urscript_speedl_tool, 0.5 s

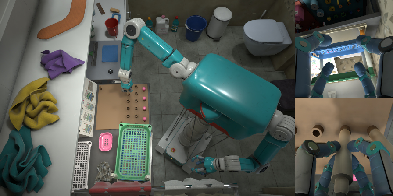R -124 1218 632, 0 100 -1, 68 1 74, 17, tips 0 -16 122, 15 0 122, 0 14 122, -15 0 122. L 287 1120 98, -65 76 1, 39 34 -85, 50, tips 0 32 123, 32 0 123, 0 -32 123, -32 0 123. Base. Camera 1316, 1 91 42, 100 -1 0

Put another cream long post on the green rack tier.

speedl(in_tool([-0.029, -0.037, -0.105, 0.00, 0.00, 0.00]), a=5) # right
rq_move(251) # right
set_thumb([0.000, 0.000, 0.000]) # right
set_index([0.000, 0.000, 0.000]) # right
set_middle([0.000, 0.000, 0.000]) # right
set_ring([0.000, 0.000, 0.000]) # right
speedl(in_tool([0.000, 0.000, 0.000, 0.00, 0.00, 0.00]), a=5) # left
rq_move(153) # left
set_thumb([0.000, 0.000, 0.000]) # left
set_index([0.000, 0.000, 0.000]) # left
set_middle([0.000, 0.000, 0.000]) # left
set_ring([0.000, 0.000, 0.000]) # left
set_base([0.000, 0.000, 0.000])
